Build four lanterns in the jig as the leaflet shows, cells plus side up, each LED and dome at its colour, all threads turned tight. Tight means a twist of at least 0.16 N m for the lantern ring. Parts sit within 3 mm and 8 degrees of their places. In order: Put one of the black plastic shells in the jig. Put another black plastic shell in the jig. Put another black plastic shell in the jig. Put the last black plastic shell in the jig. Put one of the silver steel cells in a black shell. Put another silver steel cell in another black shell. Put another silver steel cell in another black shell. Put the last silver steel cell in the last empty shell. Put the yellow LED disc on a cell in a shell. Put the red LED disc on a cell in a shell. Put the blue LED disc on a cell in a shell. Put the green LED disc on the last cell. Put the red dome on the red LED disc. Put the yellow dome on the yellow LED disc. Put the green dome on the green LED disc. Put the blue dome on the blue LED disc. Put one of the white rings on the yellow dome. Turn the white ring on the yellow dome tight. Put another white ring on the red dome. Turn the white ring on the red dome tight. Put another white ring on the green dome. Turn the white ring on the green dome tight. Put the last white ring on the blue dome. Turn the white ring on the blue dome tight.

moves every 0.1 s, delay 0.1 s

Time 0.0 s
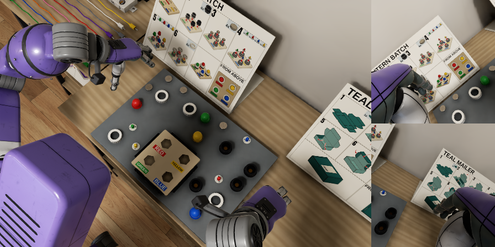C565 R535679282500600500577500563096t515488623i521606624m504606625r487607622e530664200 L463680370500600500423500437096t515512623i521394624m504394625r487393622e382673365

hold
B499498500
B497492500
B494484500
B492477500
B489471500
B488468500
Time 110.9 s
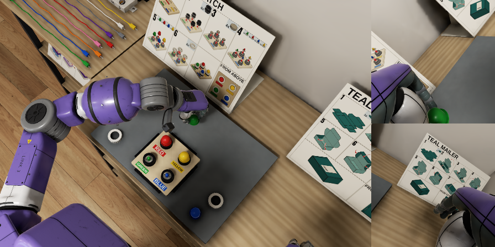C565 R544679256500600500577500563096t515488623i521606624m504606625r487607622e539665174 L500720354500600501408501462013t515475624i515437625m507456568r490459560e403689340

L458488464499506501500t501490498i501509498r500499498
L456491464499506501500t501489497i501510497m500499497r500499498
L456495464499506501500t501488497i501512496r500499498e456492491
L460503466499505500500e459494489
L466511471499505500500m500500499
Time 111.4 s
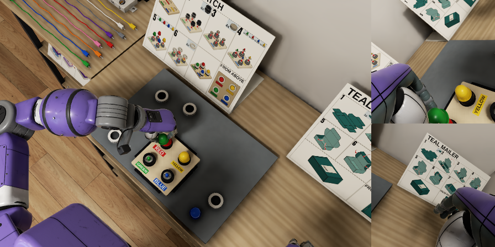C565 R544679256500600500577500563096t515488623i521606624m504606625r487607622e539664173 L478714336500600501404501472013t515474624i515438626m507455563r490457557e380686336

L479520482r500500499
L492524493
L499518499t501492499i501508498
L500507500499500501500t501495499i501505499m500500501r500500501
Lm500500502r500501502
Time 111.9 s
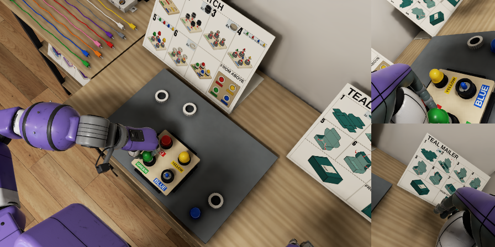C565 R544679256500600500577500563096t515488623i521606624m504606625r487607622e539665174 L471723329500600500403500475014t515475624i515437626m507455563r490457556e374688334

Lm500501503r500501503
hold
L502502500
L503503500
L502505500
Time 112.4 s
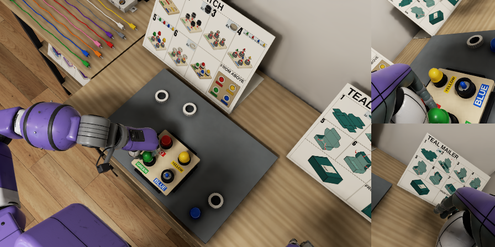C565 R544679256500600500577500563096t515488623i521606624m504606625r487607622e539665174 L471724329500600500403500475014t515475624i516437626m507456566r490458559e374688334

L500505500
L500506500
L500506500
L500506500
L500505500
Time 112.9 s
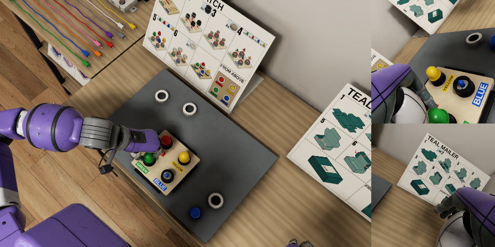C565 R544679256500600500577500563096t515488623i521606624m504606625r487607622e539665174 L471726329500600500403500475014t515475624i516437626m507456566r490458559e374688334

L500504500t500493499m500500501
L500503500t501492498i501507498
L500500500t501490498i501508498m500499499r500500499
Lm500499498r500499498
Lm500499498
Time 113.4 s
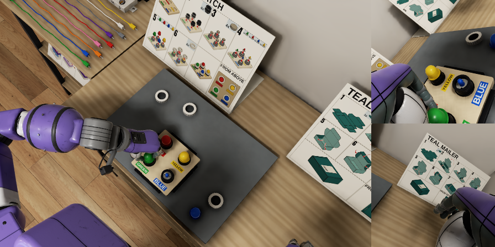C565 R544679256500600500577500563096t515488623i521606624m504606625r487607622e539665174 L471727329500600500403500475013t515475624i516438626m507456565r490458558e374689334

Lm500500498r500499498
hold
hold
L500501500t501489498i501510497
L500503500t501488497i502511496
L500504500
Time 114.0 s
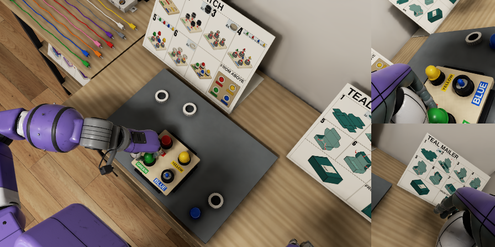C565 R544679256500600500577500563096t515488623i521606624m504606625r487607622e539665174 L471727329500600500403500475013t516474624i515438626m507455563r490457556e374689334

hold
Li501510497
hold
hold
hold
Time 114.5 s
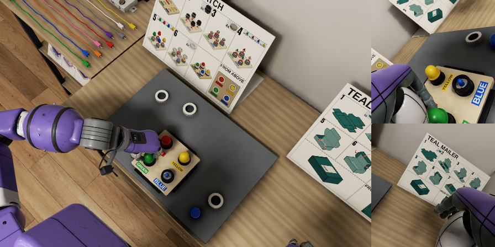C565 R544679255500600500577500563096t515488623i521606624m504606625r487607622e539665174 L472727329500600500403500475013t515475624i515438625m507455563r490457556e374689334

L499500501
L499499502
L499502502t501489498i501509498
L500504501t501493499i501506499
L500505500t500495499i500505499m500500501r500501501
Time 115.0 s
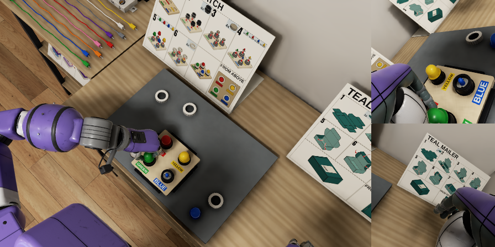C565 R544679256500600500577500563096t515488623i521606624m504606625r487607622e539665174 L471728330500600500403500475013t516474624i515437626m507455563r490457556e374689334

Li501506499m500500502r500501502
Lm500500503r500501503
hold
Lt500495499i501505498
L500500500t500498500i500502500r500500499
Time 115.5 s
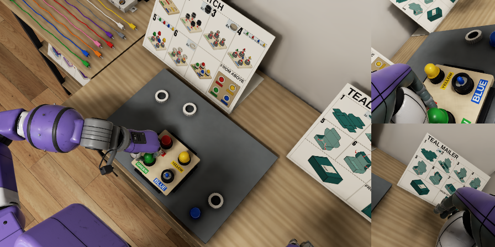C565 R544679256500600500577500563096t515488623i521606624m504606625r487607622e539665174 L471728330500600500403500475014t516475624i516437626m507456566r490458559e374689334

L500499500t500501500i500499500m500500499
hold
Lt500502500i500498500
Lt500502500
Lt500504500i499496500
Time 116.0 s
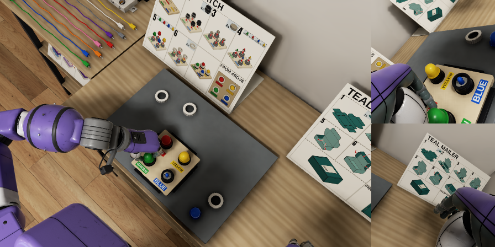C565 R544679256500600500577500563096t515488623i521606624m504606625r487607622e539665174 L471728330500600500403500475017t516477624i515435626m507456565r490458558e374689334

L500499500t500509500i500489499m500501503r500501504
L500498500i500489499m500502504r500501505
L500489499t500503500m499500506r500501506
L502477498m499500506r500501504
L512475487500501500500
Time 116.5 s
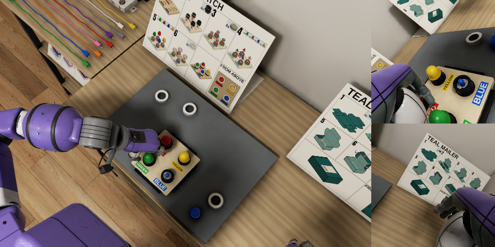C565 R544679256500600500577500563096t515488623i521606624m504606625r487607622e539665174 L471723329500600500403500475030t515484624i515423625m506457572r490460564e375688334

L526484470500502500500r500500502
L535493459500503500500i500501500
L538498457500503500500m500500501e555500511
L539501456
L538503456500502500500
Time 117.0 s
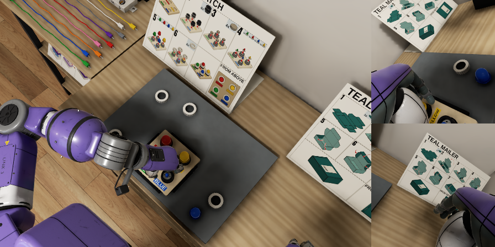C565 R544679256500600500577500563096t515488623i521606624m504606625r487607622e539665174 L488719310500600500402500479029t515484624i515423625m506457574r490460566e400688340

L538507456500503500500
L536511458500503499500
L528517466500502499500e542506492
L518520477500502499500
L509515490
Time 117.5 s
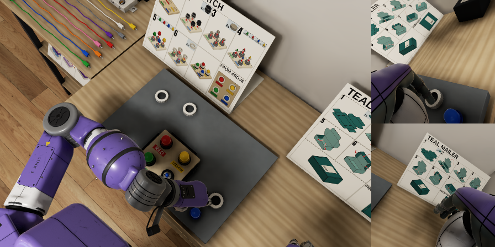C565 R544679255500600500577500563096t515488623i521606624m504606625r487607622e539665174 L504725291500600500401500483029t515484624i515423625m506457574r490460566e424691337

hold
hold
hold
L500506500t500496500i500503500
L500511500t500495500i500504500
